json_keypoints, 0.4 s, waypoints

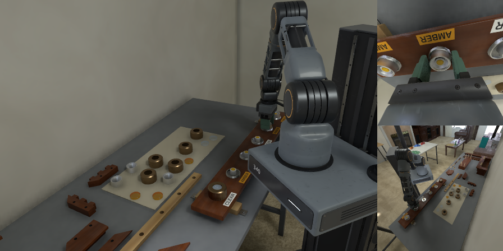R -108 -419 865, 0 0 -100, 78 63 0, 48. Base. Camera 602 584 1474, -29 -85 -45, -93 36 -6
{"arm": {"points": [-108.2, -419.0, 985.2, -134.5, -440.1, 865.2, -81.8, -397.8, 865.2]}, "base": [0.0, 0.0, 0.000]}

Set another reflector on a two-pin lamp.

{"arm": {"points": [-105.0, -419.1, 996.0, -133.3, -441.8, 876.0, -76.6, -396.4, 876.0]}, "base": [0.3, 0.0, 0.000]}
